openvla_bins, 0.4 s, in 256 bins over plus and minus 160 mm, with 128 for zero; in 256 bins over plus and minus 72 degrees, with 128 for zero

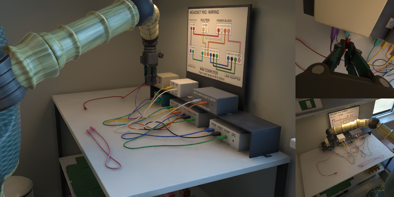R 14 -89 1601, 1 97 26, 40 23 -89, 10. Camera 464, -1 -97 -26

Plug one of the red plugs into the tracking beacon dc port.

138 127 132 128 128 128 0
